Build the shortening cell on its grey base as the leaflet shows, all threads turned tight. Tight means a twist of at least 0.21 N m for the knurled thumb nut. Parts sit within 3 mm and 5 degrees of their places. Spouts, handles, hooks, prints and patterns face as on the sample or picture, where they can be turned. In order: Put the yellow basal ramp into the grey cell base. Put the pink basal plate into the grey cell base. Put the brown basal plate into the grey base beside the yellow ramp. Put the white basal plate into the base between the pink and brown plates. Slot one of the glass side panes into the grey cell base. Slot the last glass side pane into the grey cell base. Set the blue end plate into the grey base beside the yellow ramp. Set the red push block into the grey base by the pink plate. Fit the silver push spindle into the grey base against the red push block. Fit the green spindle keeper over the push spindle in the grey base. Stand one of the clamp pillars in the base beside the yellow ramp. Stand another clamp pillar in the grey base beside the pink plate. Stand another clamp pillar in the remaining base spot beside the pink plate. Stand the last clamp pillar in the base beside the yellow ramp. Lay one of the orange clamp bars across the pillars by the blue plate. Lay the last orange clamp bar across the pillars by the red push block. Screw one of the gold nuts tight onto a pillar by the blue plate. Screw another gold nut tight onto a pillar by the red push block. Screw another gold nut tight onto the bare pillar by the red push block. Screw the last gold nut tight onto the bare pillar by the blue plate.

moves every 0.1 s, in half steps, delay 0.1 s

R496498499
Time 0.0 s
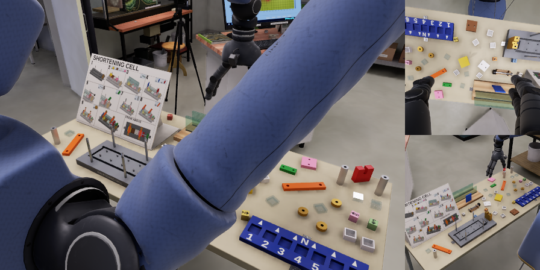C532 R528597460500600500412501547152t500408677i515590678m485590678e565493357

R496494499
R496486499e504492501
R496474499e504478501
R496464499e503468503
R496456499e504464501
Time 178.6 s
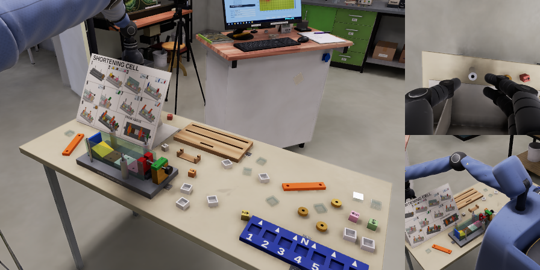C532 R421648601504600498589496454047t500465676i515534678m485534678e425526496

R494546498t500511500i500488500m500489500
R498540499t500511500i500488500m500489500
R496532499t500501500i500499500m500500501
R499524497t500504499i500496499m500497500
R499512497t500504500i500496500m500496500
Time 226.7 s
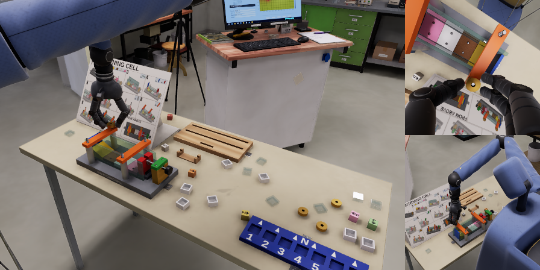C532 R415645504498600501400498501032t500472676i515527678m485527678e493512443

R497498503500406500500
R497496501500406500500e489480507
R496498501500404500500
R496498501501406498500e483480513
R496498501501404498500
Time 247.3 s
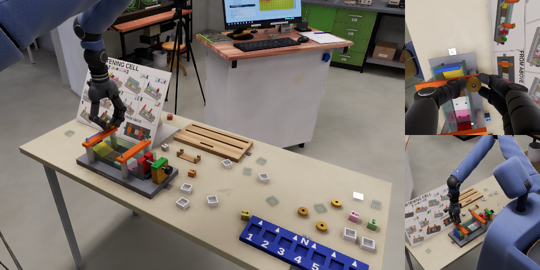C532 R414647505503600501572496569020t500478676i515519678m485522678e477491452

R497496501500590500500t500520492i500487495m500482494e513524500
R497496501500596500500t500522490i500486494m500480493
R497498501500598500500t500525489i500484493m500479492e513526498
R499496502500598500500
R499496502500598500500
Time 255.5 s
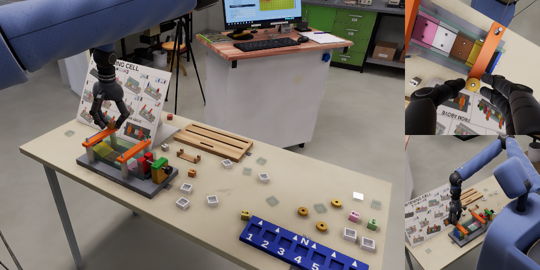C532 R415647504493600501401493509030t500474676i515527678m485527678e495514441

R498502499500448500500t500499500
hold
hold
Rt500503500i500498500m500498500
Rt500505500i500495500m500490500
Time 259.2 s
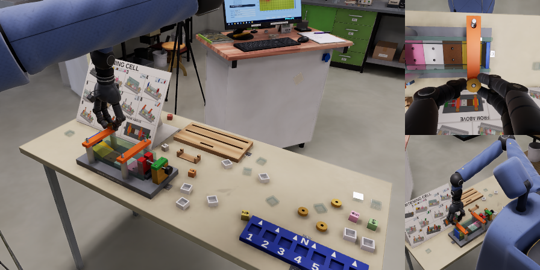C532 R415647504495600504418494557018t500478676i515519677m485520678e497518440

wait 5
R496496499500520500500
R496496499500538500500
R496496499500534500500
R496496499500522500500
R496496499500512500500
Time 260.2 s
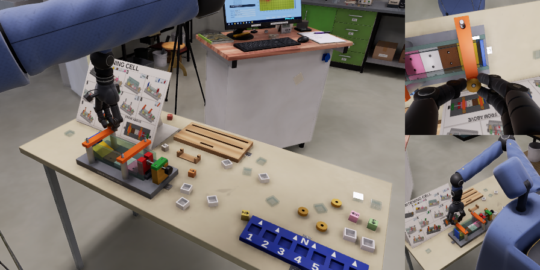C532 R415647504496600505431493572018t500478676i515519677m485520678e497519440

Re501496498
hold
hold
R496496499500520500500
R496496499500538500500t500519492i500488495m500483494
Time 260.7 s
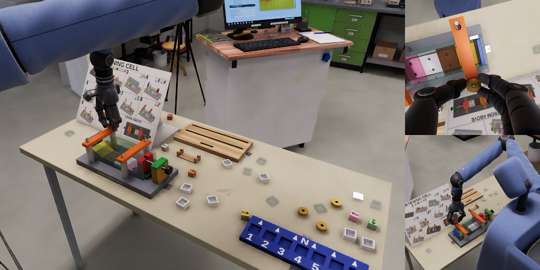C532 R415647504496600506435493575018t500478676i515519677m485520678e497519440

R496496499500534500500t500518493i500489496m500484494
R496496499500520500500t500516494i500490496m500485495
R496496499500510500500
hold
hold
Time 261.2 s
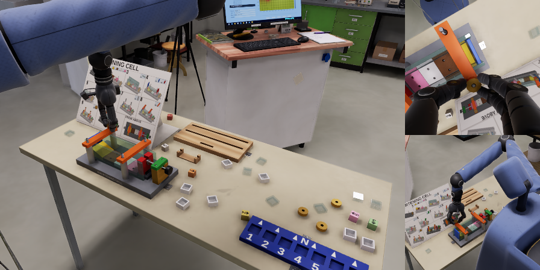C532 R414647504498600506454493589018t500478676i515519677m485520678e497520440

R496494499497500497500t500512495i500492497m500489496
R496492501493498496500t500504499i500497499m500496499
R496492501495496496500t500499500i500501500m500501500
R496492499498490499500t500498500i500502500m500502500
R499492497498472499500t500498500i500504500m500504500e501490496
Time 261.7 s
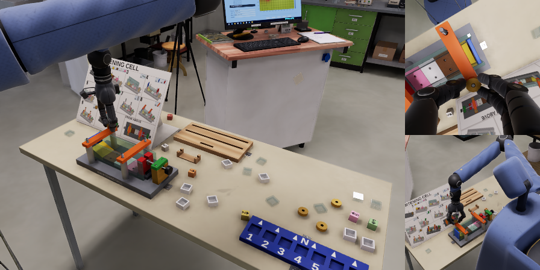C532 R414647504500600503453497588021t500476677i515519678m485520678e495519443

R499494497500452500500t500497500i500504500m500504500e499486496
R498496499500432500500t500497500i500505500m500505500
R499496502500418500500t500497500m500505500
R499496502500410500500m500502500e499486497
R499496502501408498500
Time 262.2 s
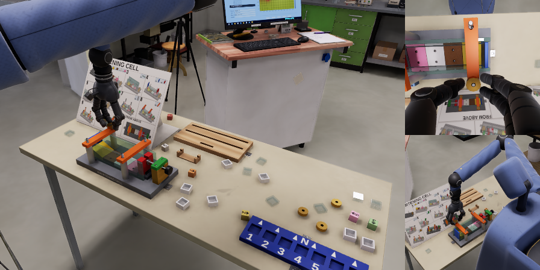C532 R415646504498600502416497554031t500473677i515525678m485527679e495516442

R499496502501410498500e492482504
R497496501500408500500
R497498501500408500500e489484507
R497498501500406500500
R497496503500406500500e486480510
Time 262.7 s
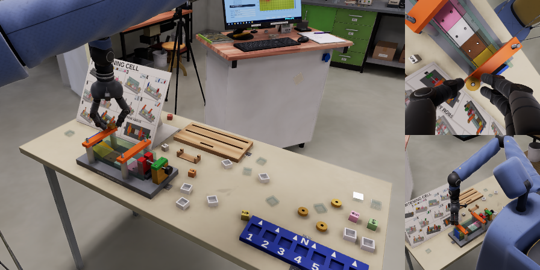C532 R415646505497600499405497469033t500472677i515526678m485528679e492510444

R496498501500404500500
R494498500501404498500
R496500501501406498500e483480513
R496500501500414500500
R496502501500430500500e486486510
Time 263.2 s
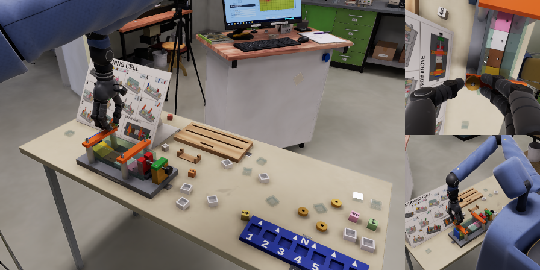C532 R415646505499600497466497406033t500472677i515526678m485528679e487504448

R496500499500462500500
hold
hold
R498498499t500502500i500499501m500497500
Rt500505500i500491501m500494500
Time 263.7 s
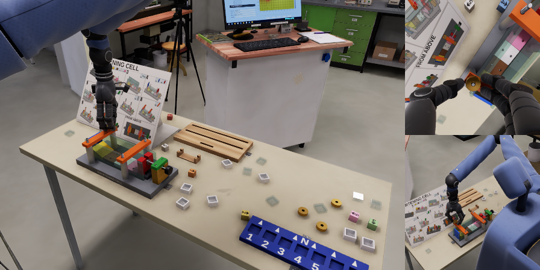C532 R414647505500600497498497400033t500472677i515526678m485528679e485502449

Rt500505500i500495500
Rt500505500i500494500m500494500
Rt500502500i500498500m500494500
Rt500507498i500493498m500494498
Rt500516494i500486495m500488495
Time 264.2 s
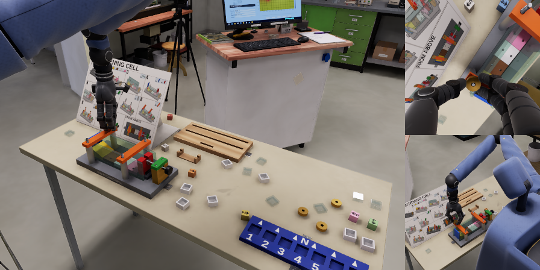C532 R414647505500600497498497400022t500476677i515521679m485521679e485502449

Rt500521491i500483493m500485493
Rt500517493i500486495m500489496
R498496499500514500500t500518493i500485495m500487496
R498496499500536500500i500484494
R501496498500562500500t500519492m500487495e517518489
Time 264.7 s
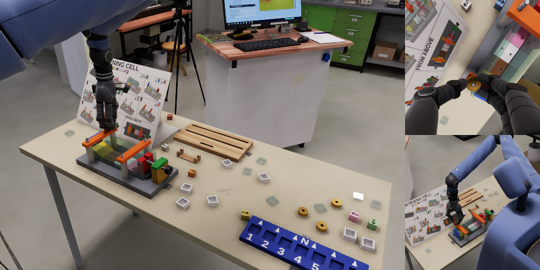C532 R415647505499600497490497401018t500478676i515519678m485519678e485502449

R501496498500582500500m500486495
R499496497501586498500t500521491i500483493m500485494
R499496496501580498500t500523490i500481492m500483493e517520487
R499496497500558500500t500525489i500480492m500482493
R499496497500528500500
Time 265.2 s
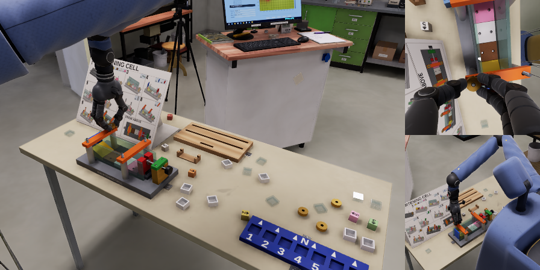C532 R415647505498600498426497432017t500479676i515518678m485519678e490508446

hold
Rt500524489
hold
R497496497500510500500
R497496497500530500500
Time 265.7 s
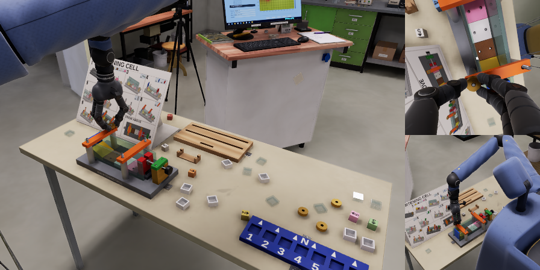C532 R415647505497600499421497439017t500479676i515518678m485519678e490509445

R498496495500554500500e509512492
R498496495500578500500
R498496495500586500500
R498494495500582500500e509518492
R496496494498564499500
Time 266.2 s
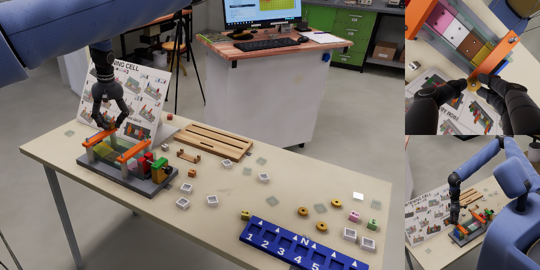C532 R415647505497600501400497497017t500479676i515518678m485519678e493513443

R495496496498532499500
R497494497500510500500
hold
hold
R497496497501520498500
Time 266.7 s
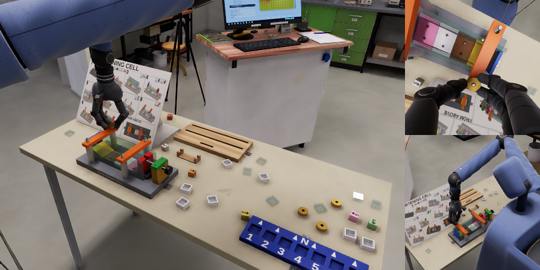C532 R415647505497600501402497520017t500479676i515518678m485519678e494514443

R495496496501544498500
R495494496500566500500e503512499
R495496496500582500500
R495496496500582500500
R495494496500576500500e505512498
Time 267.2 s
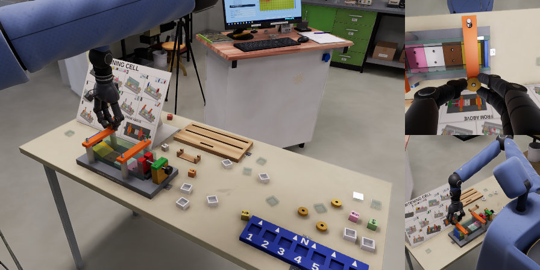C532 R415647504499600503427497569017t500479676i515518678m485519678e495517443

R494494498500552500500
R494494498498522499500
hold
hold
R494494498500520500500
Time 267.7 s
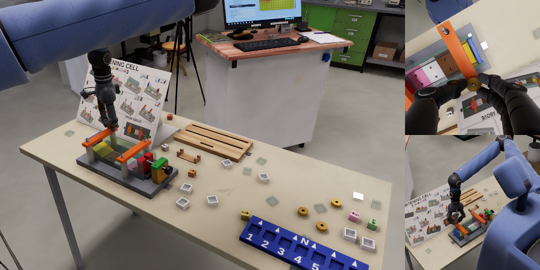C532 R415647504500600503452498588017t500479676i515518678m485519678e495519443

R494494498500544500500
R494494498500566500500e502510501
R492494497500582500500
R494496500500584500500
R494494500500576500500e499510504
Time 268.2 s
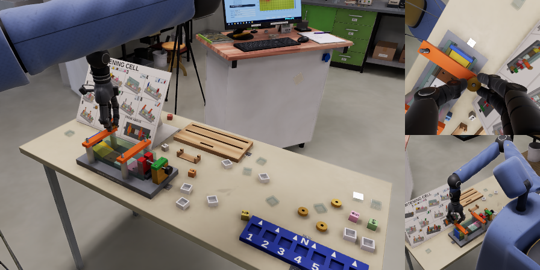C532 R414647504501600503506497600017t500479676i515518678m485520678e495521444

R494494500500552500500
hold
hold
R496496499501504498500e508524496
Re511538491
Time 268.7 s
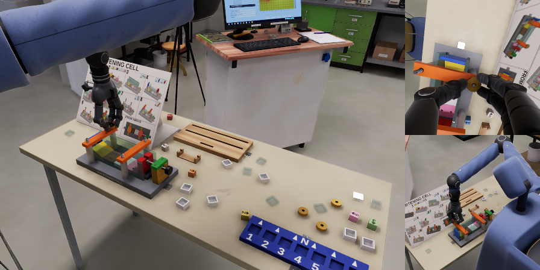C532 R414647504502600502535497593017t500479676i515518678m485520678e494522445

R498496499500504500500e511528491
Rm500480492
hold
hold
R496496499505500498500t500512496i500490497m500490497e512534489
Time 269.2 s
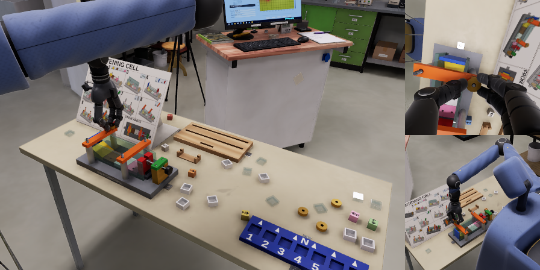C532 R414647504502600502537497593017t500479676i515517678m485520678e495527444

R497498497508500496500t500501500i500499500m500499500e515558486
R499498497505498498500t500498500i500501500m500501500
R498498499503492499500t500497500i500502499m500502499e501492496
R498498499500474500500t500496500i500503499m500503499e497456497
R496496499500452500500t500494500i500507499m500506499e496436494
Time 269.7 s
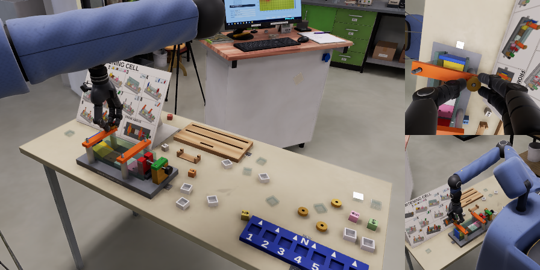C532 R414647504503600506531493595022t500477676i515521678m485523678e497533443

R499494497500434500500t500493501i500507500e503454486
R501494496500420500500t500495501i500505500m500503500
R503496497500412500500t500499500i500502500e511492480
R500496500502412501500t500501500m500499500
R499496502500412500500e506490487
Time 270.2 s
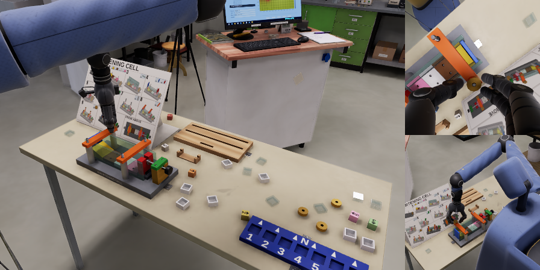C532 R414646504499600507462494592034t500471676i515527678m485528678e497522441

R500498500500412500500
R499496502500410500500e503490492
R499498502500408500500
R497498501500408500500e497488501
R498500499500408500500
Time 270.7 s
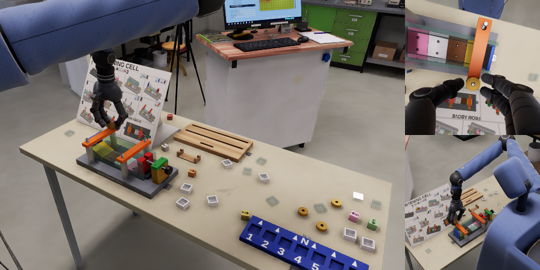C532 R415646504494600503405493532033t500471677i515527678m485527678e497519439

R499500502500416500500e496502507
R497502501500428500500
R497500501501454498500
R497498501501482498500
hold
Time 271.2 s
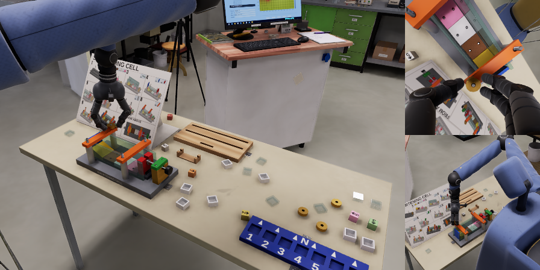C532 R415647505494600499405494471033t500471677i515527678m485527678e496517441

hold
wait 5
Rt500506500i500494500m500495500
Rt500502500i500499500m500499500
Rt500508498i500494499m500494499
Rt500504500i500496500m500496500
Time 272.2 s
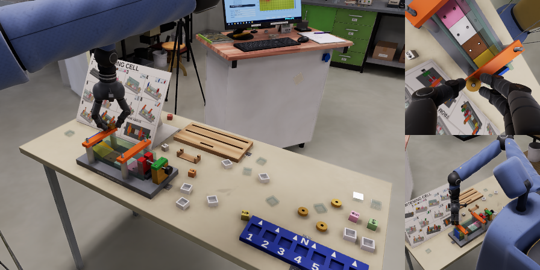C532 R415647505494600498405494471027t500475677i515524678m485525678e495517442

Rt500501500m500496500
R496498499t500498501i500501501m500500501
Rt500509497i500494498m500494498
Rt500519492i500487495m500488495
Rt500525489i500482493m500482493
hold
R496496499500506500500t500523490i500484494m500483494
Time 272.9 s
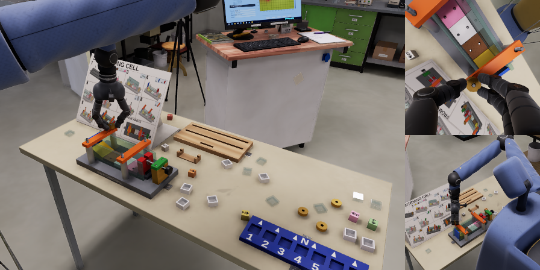C532 R415647505494600498405494470019t500478676i515519677m485520677e495517442

R496496499500526500500
R497496497500546500500
R497496497500556500500
R497496497500552500500
R496498499500530500500
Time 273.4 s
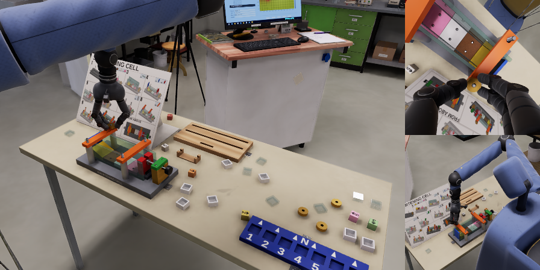C532 R415647504494600500400494499019t500479676i515519677m485521677e497520440

Rm500481493
hold
hold
R496496501500514500500e501498496
R496496501500524500500
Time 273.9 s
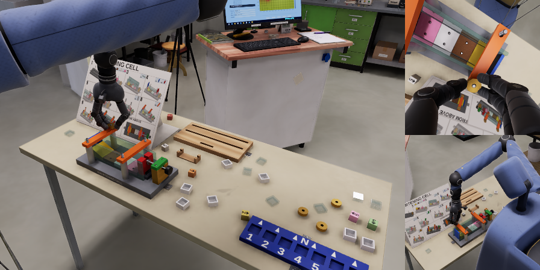C532 R415647504494600501401494513019t500479676i515518677m485521678e498521439

R497498501500516500500
Rt500523490i500488495m500480492
hold
hold
R497496503500510500500
R497496503500518500500
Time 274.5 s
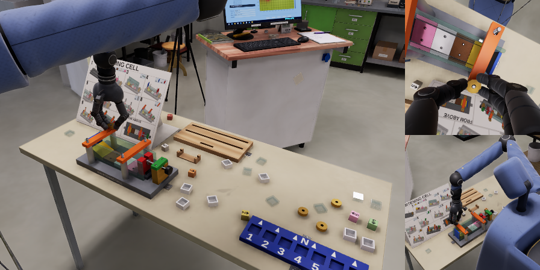C532 R415647504494600502403493522018t500479675i515517677m485522678e498521439

R499498504500516500500
R499496504501510498500i500489496m500478491
hold
hold
Rt500517493i500492497m500483494
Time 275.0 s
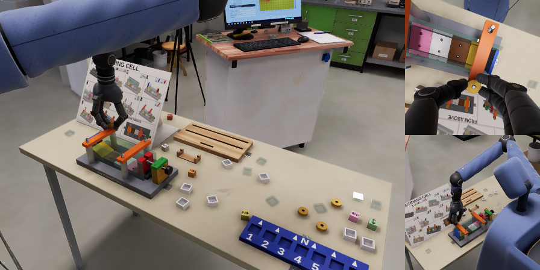C532 R415647503494600502405494532017t500480675i515516676m485523678e498522439

R498496506502502501500t500506498i500497499m500494498
Rt500499500i500501500m500501500
Rt500498500i500502500m500502500
Rt500497500i500503500m500503500
R499498504t500497500i500503500m500503500
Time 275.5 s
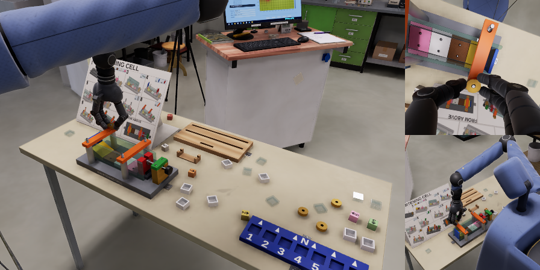C532 R415647504494600503406493532023t500477676i515519677m485525678e498522439

Ri500502499m500502500
hold
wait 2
R498492499t500497500i500506501m500502500
R498486499t500496500i500507501
R496482499m500502500
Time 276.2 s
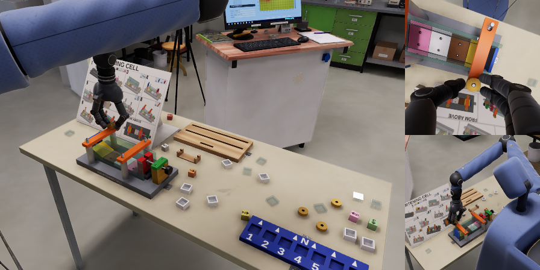C532 R415647504494600503406493532028t500474676i515523676m485527678e498521439

R497480497t500497501
R497486497i500502501
R496494499
hold
hold
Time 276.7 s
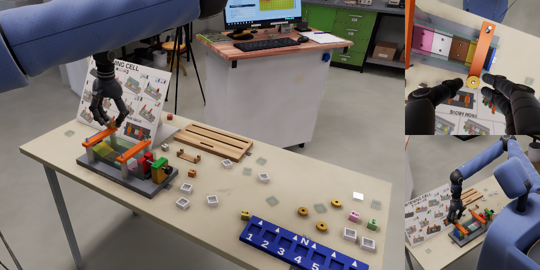C532 R415643504494600503406493532037t500469677i515529678m485529678e498520438

R498490499t500496500i500504500m500504500
R501484496t500493500i500507500m500508500
R514480490500496500500t500493500i500507500
R529478483500490500500e516484465
R555480470500486500500e528484442
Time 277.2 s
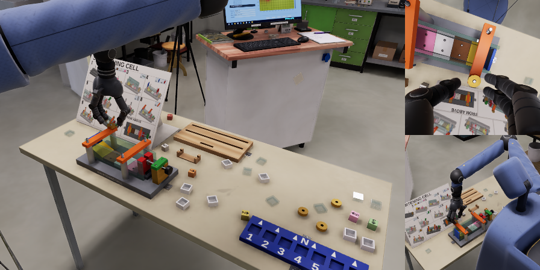C532 R417641503494600503405493531049t500463677i515535678m485535678e500518436

R579488459498480499500e542494419
R599492451498476499500e549500400
R609492446501472498500e545502393
R612494443501472498500e543504388
R612494443499472497500e538502388
